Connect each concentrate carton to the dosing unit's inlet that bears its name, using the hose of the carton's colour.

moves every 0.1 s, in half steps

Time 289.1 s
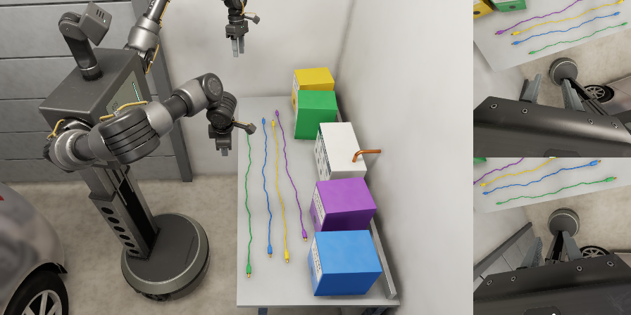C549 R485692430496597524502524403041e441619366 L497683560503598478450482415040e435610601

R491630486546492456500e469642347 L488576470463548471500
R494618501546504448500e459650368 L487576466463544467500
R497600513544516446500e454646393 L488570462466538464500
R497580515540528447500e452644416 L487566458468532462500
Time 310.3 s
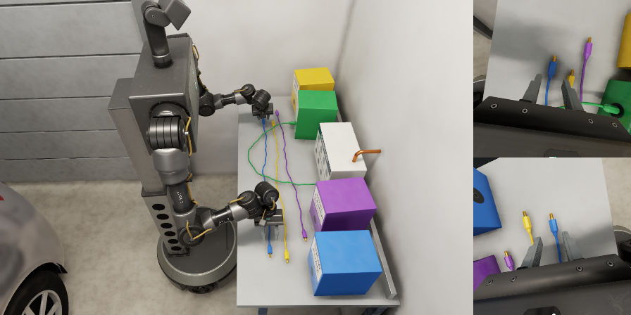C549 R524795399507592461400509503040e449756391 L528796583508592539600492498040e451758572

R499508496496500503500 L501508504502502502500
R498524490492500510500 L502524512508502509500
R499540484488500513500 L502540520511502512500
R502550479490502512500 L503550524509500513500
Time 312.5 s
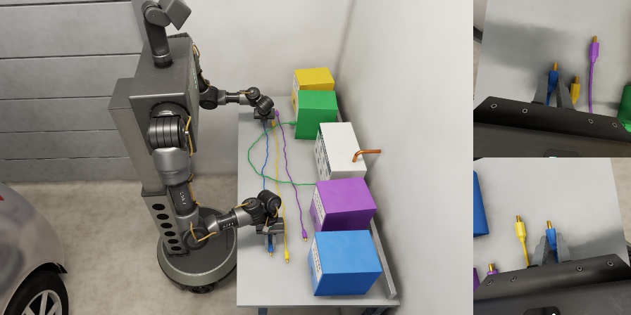C549 R525805394504589455400503497017e453754386 L529804587504589545600500491017e456755581

R511458502500470488500 L522440436500532500500
R515454495498462488500 L535448413500540500500
R520458488498458488500 L545464399500542500500e533504452
R524466479498454492500 L551480390500544500500e544498458
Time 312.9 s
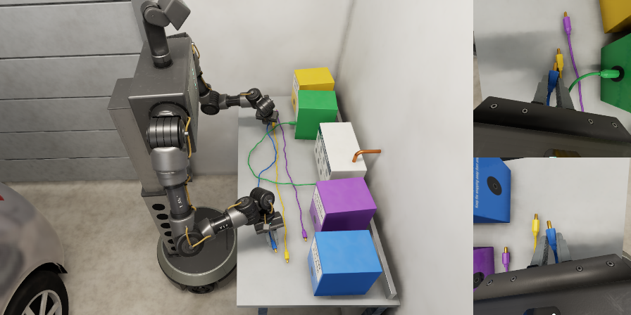C549 R527797394520587456404510475017e449751379 L535795572514589543595500469017e459756572

R525474470497452496500 L552490387500544500500e550494463
R525482464496452501500 L552492387500544500500e553490469
R524488460496452503500 L552492387498542500500e557488468
R526492460496450503500 L554492385498542498500e561482467
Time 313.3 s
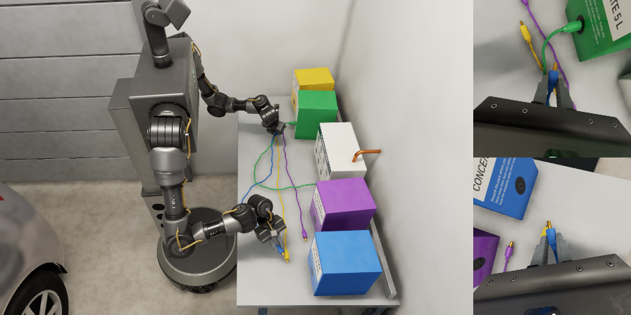C549 R533793386535587465419509442017e443750377 L546793548527589537580500440017e469755565

R526490460495450503500 L552494385498544498500
R526490460495452503500 L552494387500544500500
R524490458495452503500e508534580 L552492385498544500500
R524492458495452503500 L554492385498544500500
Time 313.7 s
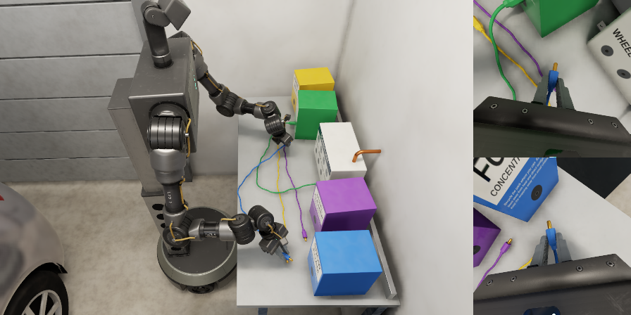C549 R537791378544586475442506419017e440756391 L556792526537589527559500419017e482749559

R524490456494452501500 L552492383498542500500
R522496459496452503500 L552492383500542500500
R521496461497452505500 L550492384500544500500
R523502465497452505500e548478447 L550494386498544500500e577434460
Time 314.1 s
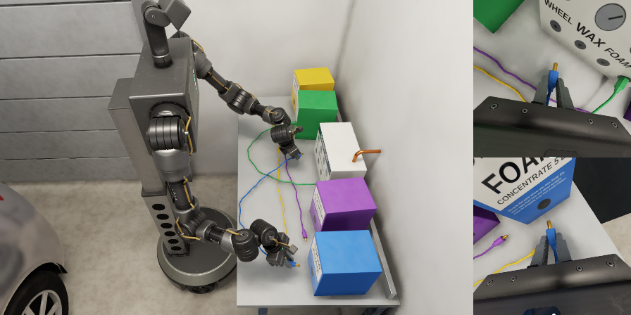C549 R541790371548587486467503406017e450757395 L564791506543589518537500407017e496740552

R523510471497454505500e526468417 L548498388498544500500e572430455
R522522479497460507500e513468424 L548512406498544500500
R520528486497468507500e514476450 L542528428498542500500
R515528495499478504500e513486475 L535536460498532498500
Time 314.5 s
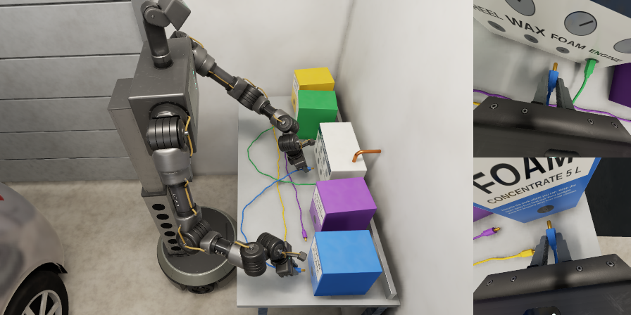C549 R546795366546589498496500400017e455751382 L574794485545589503506500400017e509727544

R512524500498484502500 L525534485498522498500
R507514503 L514522497498512498500
R502504502
R498500500500500500500
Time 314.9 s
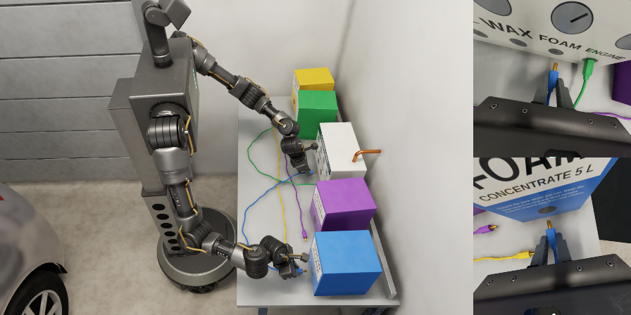C549 R547797366546589500501500400017e456751380 L577797485546589499499499400017e510725542

hold
hold
R512500498 L509500504
R522498496500498500500 L518500509502500502500
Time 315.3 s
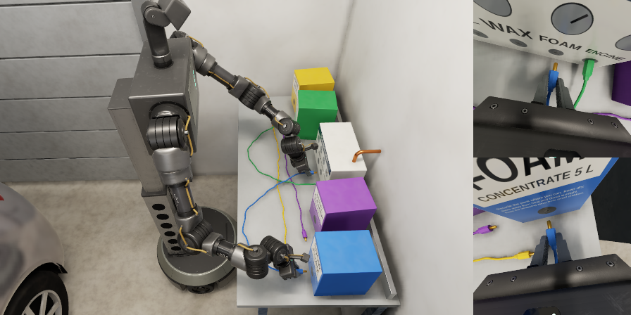C549 R548798366546589500501500400017e456751380 L577797485546589499499499400017e510725542

R526498497 L522500508
R522500499 L523500503
R523500501 L523500501
R521498502 L525498501
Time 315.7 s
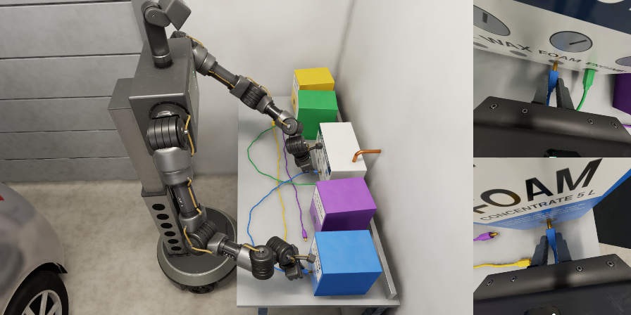C549 R553797366546589501502500400017e460749380 L582798486546589500499501400017e512722539

R521498502 L527498501
R525500501 L531500500
R541500502 L541500500
R555500501 L547500499
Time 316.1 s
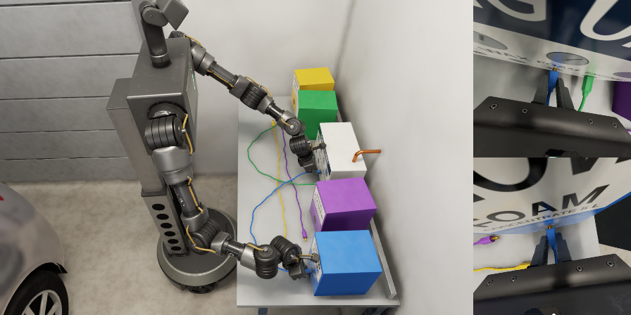C549 R556797366544590501502500400017e464748379 L585797486544590500499501400017e513719534

R551500502 L547500499
R541500500 L538500498
R527500501 L522500499
R513500502 L508500500496500493500
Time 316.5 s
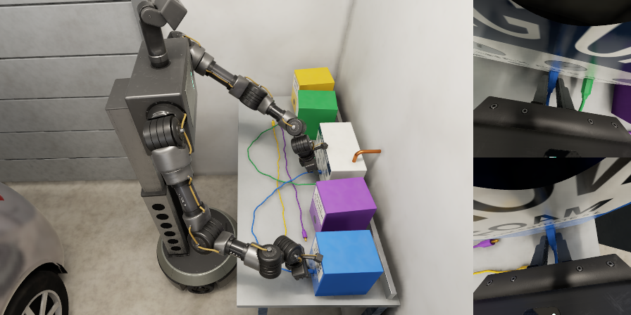C549 R557797366543590501502500400017e468747379 L586798486544590500499501400017e514717531

R506500501 L498500500
R502500502 L494500499
R502500500 L494498499
hold
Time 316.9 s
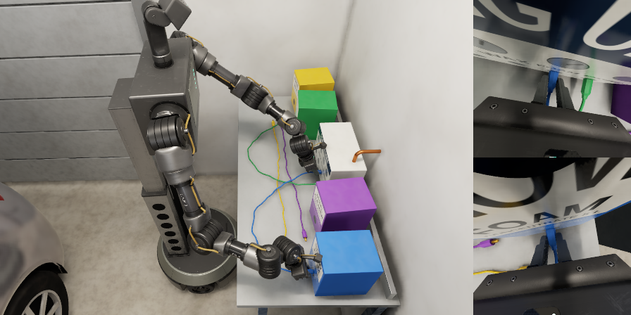C549 R557797366544590501502500400017e465748379 L586798486546589499499500400017e513720536

hold
R500498500500500500500 L500500500 B500500500
L498500500500500500500
hold
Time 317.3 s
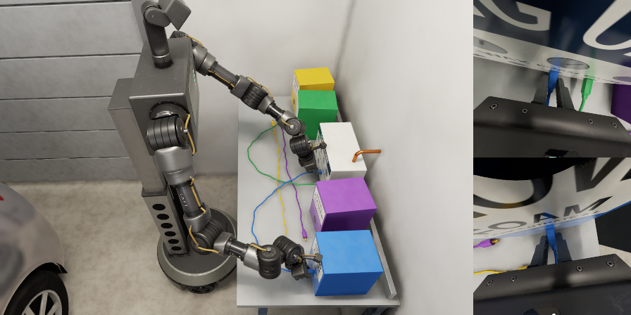C549 R557797366544590501502500400017e466748379 L586798486546589499499500400017e513720536

hold
R500498500500500500500
hold
L500500500
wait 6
R500500500500500500523 L500500500500500500523
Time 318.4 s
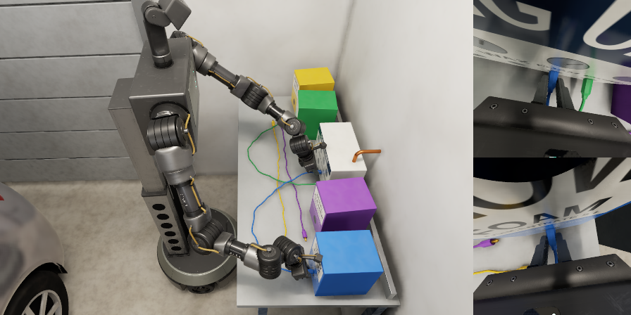C549 R557797366544590501502500400017e466748379 L586798486546589499499500400017e513720536

hold
hold
hold
hold
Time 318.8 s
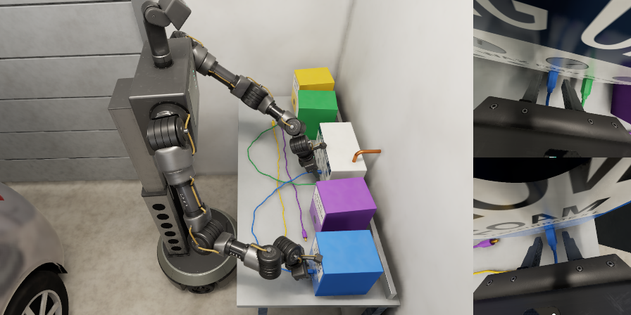C549 R557797366544590501502500400040e466748379 L586798485546589499499500400040e513720536

hold
R494492501500500498500 L494492501
R488476500501502496500 L482476500
R480460504501508496500 L469462508500494500500
R473450510501520494500 L457452529498484500500
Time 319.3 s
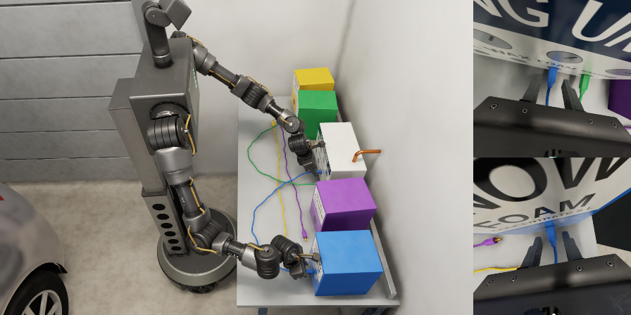C549 R555794366546589500500500400040e464748379 L583794486546589500500500400040e513722540

R473454516502532491500e466516515 L453460559496472501500
R478470521503544487500e450522525 L453478587494460499500
R484486524503550485500e443528538 L452496606494450499500
R487496525503554485500e436530544 L452506612494446499500
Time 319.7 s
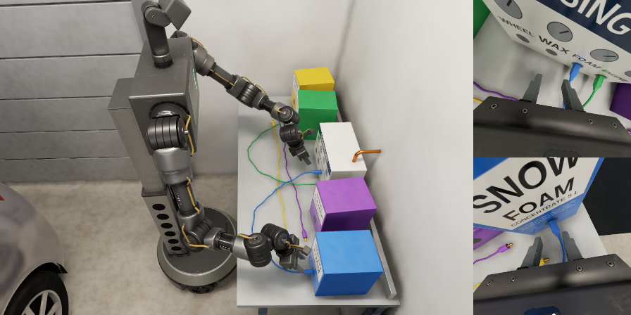C549 R551787369551585489474503403040e456753385 L574789500545589507524496403040e506731553

R486496523503554487500e437516521 L452506612492446500500
R487496525504556489500 L452508612492446500500
R486500529507556493500 L450508612492444500500
R484504532507556494500 L449508610494444499500
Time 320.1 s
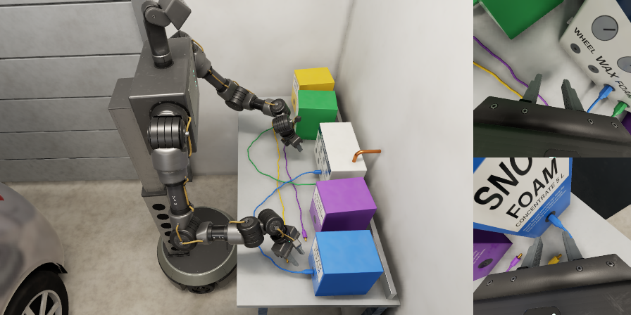C549 R549787374550582474445507417040e447753385 L566789519542589516552491415040e492743561

R482508532508556498500 L448506613494444499500
R482508532508556500500 L449506610494446499500
R483510536511554504500 L449508610492446500500
R484510540513554505500 L449508610492446500500e437526513
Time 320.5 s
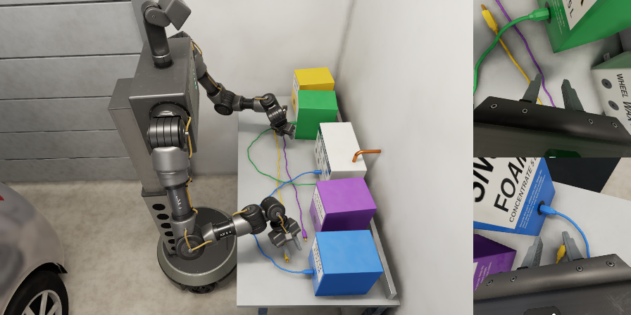C549 R545788381537584461416512447040e453748375 L556791543533590527582486444040e476751565

R485512544513554505500 L449506609494446499500e443522510
R485514544514554507500 L450506606494446499500e449518510
R486514540512550508500 L453506599494450499500e453516512
R487512537512542508500 L458504586494456499500e461510510
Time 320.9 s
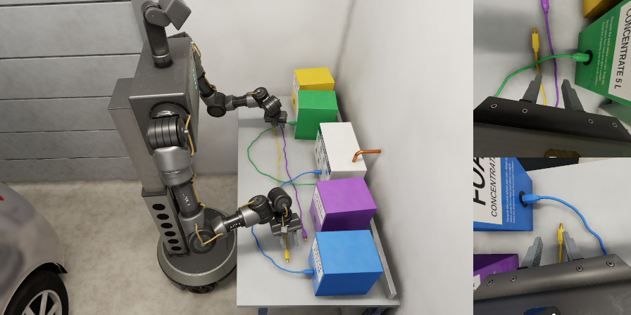C549 R543791388520589458403512477040e461751382 L547792562524592531595484473040e466755566

R488510531509534506500 L464502571496464499500e471508508
R491506524509526504500 L474502552498474498500
R493506516505518503500 L484502534500484500500
R497502507502508502500 L493500516500492500500
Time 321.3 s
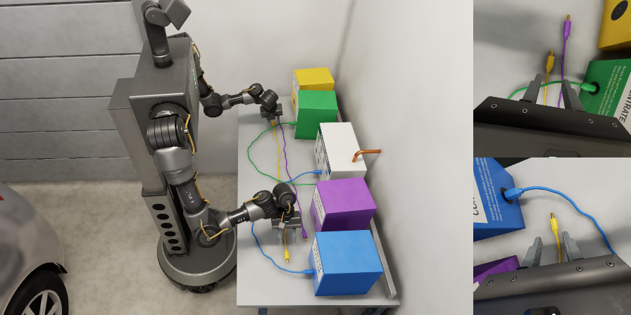C549 R540792394508592461400509501040e465752387 L541792575518593533598483496040e461757568

hold
hold
L500500498
R500500500 L500502500500500500491
